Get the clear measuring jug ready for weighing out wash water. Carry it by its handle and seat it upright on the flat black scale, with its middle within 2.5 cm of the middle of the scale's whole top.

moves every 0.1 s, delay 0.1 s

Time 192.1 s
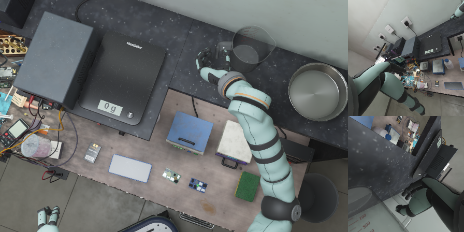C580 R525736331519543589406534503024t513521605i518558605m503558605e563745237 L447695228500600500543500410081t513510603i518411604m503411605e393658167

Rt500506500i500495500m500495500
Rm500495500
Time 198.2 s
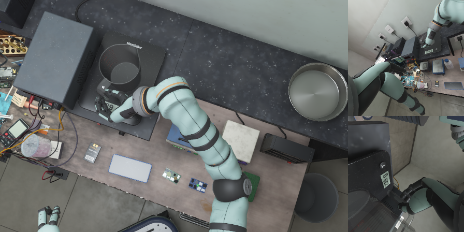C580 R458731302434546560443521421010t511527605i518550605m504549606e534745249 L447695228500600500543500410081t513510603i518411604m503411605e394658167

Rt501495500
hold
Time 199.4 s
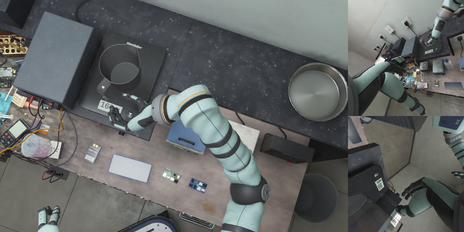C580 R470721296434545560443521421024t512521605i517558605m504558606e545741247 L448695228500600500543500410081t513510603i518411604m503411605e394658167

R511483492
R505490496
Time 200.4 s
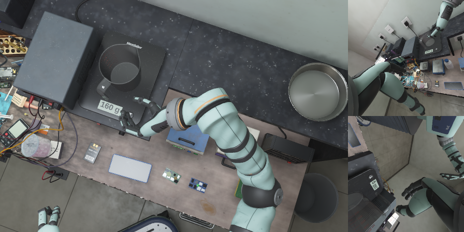C580 R476714293434546560443521421024t512521605i517558605m504558606e550736246 L447695228500600500543500410081t513510603i518411604m503411605e394658167

hold
hold
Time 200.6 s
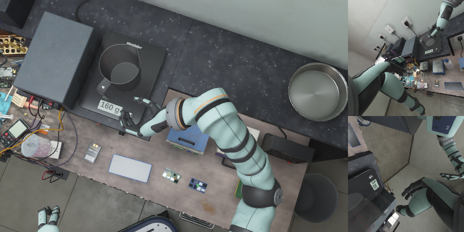C580 R476714293434546560443521421024t512521605i517558605m504558606e550736246 L447695228500600500543500410081t513510603i518411604m503411605e394658167

hold
hold
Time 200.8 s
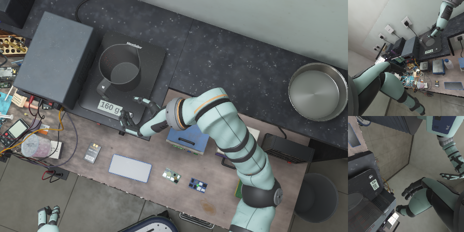C580 R476714293434546560443521421024t512521605i517558605m504558606e550736246 L447695228500600500543500410081t513510603i518411604m503411605e394658167

done
